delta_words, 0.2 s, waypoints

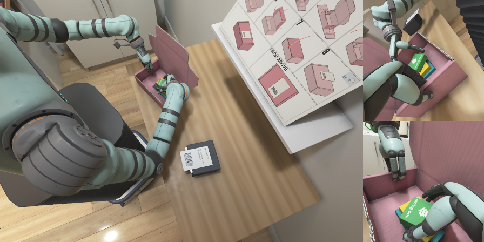R -87 720 491, -55 81 19, 32 0 95, 72, tips 12 -3 104, 18 81 105, 3 82 105. L -167 707 578, 0 100 0, -69 0 72, 4, tips 12 -31 104, 16 -47 105, 5 -48 104. Base. Camera 1506, 1 92 39, 100 -1 0

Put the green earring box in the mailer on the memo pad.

R right 1 up 43 near 2 ccw 1 tipright 1 close 3t500503500i500498500m500497500 L up 1 tipaway 0 close 4t502488496i500508497m500504498 B500500500
